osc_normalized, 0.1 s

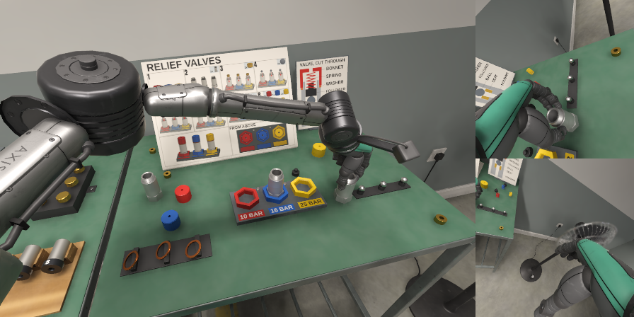R 327 -498 357, 0 1 -100, 100 1 0, 96, tips 15 -12 123, 21 106 124, 4 106 125, -13 107 122, -28 104 102. L 585 -82 60, 0 0 -100, -86 50 0, 29, tips 15 -23 124, 24 -67 126, 6 -67 125, -10 -41 65, -21 -39 59. Base. Head 18 30. Camera 154 27 432, 74 26 -62, 30 -95 -5

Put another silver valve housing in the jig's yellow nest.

[0.000, 0.000, 0.000, 0.000, 0.000, 0.000, -1.00, 0.000, 0.000, 0.000, 0.000, 0.000, 0.000, 0.000, 0.000, 0.000, 0.000, 0.000, 0.000, 0.000, 0.000, 0.000, 0.003, 0.000, 0.002, 0.000, 0.000, 0.000, 0.73, 0.000, 0.000, 0.000, 0.000, 0.000, 0.000, 0.000, 0.000, 0.000, 0.000, 0.000, -0.007, 0.001, -0.001, -0.010, 0.000, 0.000, 0.000, 0.000, 0.000]
